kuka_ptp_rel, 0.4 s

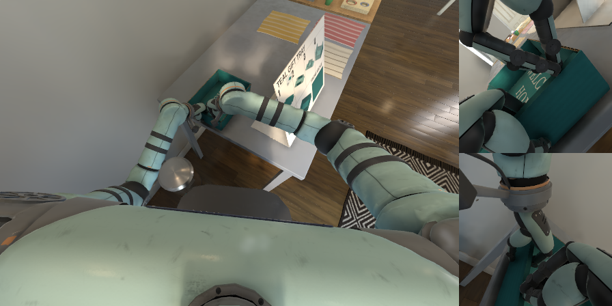R joints 59 14 -63 84 56 -72 53, 462 106 877, -1 1 -100, 71 71 0, 0, tips 11 34 103, 18 37 104, 3 39 104. L joints 14 15 -11 101 44 -75 12, 490 167 823, 11 -5 -99, -90 43 -12, 5, tips 12 -30 103, 18 -48 104, 4 -49 103. Torso joints 296. Base. Head 6 63. Camera 88 6 1400, 39 5 -92, 10 -100 -1

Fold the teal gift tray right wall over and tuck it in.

L: GRIP(6.4)
L: SET_thumb({thumb_x -3.1, thumb_y 7.9, thumb_z 2.1})
L: SET_index({index_x 0.2, index_y -7.0, index_z 2.8})
L: SET_middle({middle_x -0.1, middle_y -4.9, middle_z 1.5})
